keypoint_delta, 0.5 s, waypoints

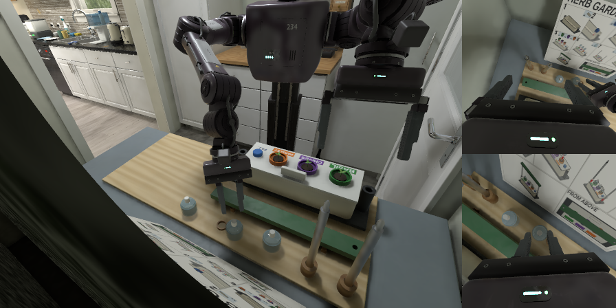R -24 440 371, 8 89 -45, -99 1 -16, 33. L 199 223 303, -15 89 -43, -94 0 33, 110. Base. Camera 549, -4 60 80, 100 6 0

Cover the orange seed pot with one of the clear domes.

R503541492497501499497500499 L500500500 B500500500
